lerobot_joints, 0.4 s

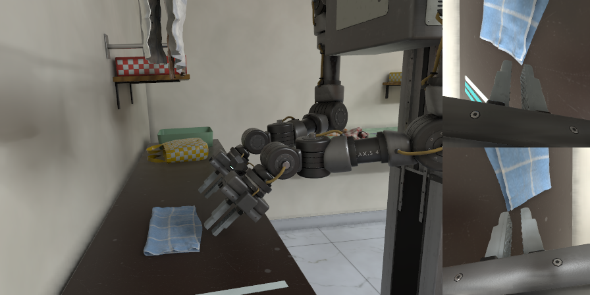R joints -1 -5 -28 87 32 -39 -94, 526 -115 852, 73 -2 -68, 68 -3 73, 14. L joints 1 -1 -30 86 28 -41 -89, 534 115 850, 73 -2 -68, -68 2 -73, 14. Torso joints 928. Base. Camera 605 752 1162, -15 -97 -20, -99 16 -4
{"right_j1.pos": -0.5, "right_j2.pos": -4.7, "right_j3.pos": -27.6, "right_j4.pos": 86.6, "right_j5.pos": 31.9, "right_j6.pos": -39.5, "right_j7.pos": -93.5, "right_grip.pos": 13, "left_j1.pos": 1.0, "left_j2.pos": -1.4, "left_j3.pos": -29.6, "left_j4.pos": 86.1, "left_j5.pos": 27.7, "left_j6.pos": -40.5, "left_j7.pos": -89.4, "left_grip.pos": 13, "t1.pos": 928.5, "forward.pos": 0.0, "left.pos": 0.0, "turn_left.pos": 0.0}

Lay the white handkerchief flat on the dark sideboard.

{"right_j1.pos": -5.3, "right_j2.pos": -3.6, "right_j3.pos": -30.7, "right_j4.pos": 94.8, "right_j5.pos": 36.4, "right_j6.pos": -37.2, "right_j7.pos": -97.1, "right_grip.pos": 13, "left_j1.pos": -3.8, "left_j2.pos": 0.2, "left_j3.pos": -32.4, "left_j4.pos": 94.6, "left_j5.pos": 32.5, "left_j6.pos": -38.6, "left_j7.pos": -92.8, "left_grip.pos": 13, "t1.pos": 928.5, "forward.pos": 0.1, "left.pos": 0.0, "turn_left.pos": 0.0}
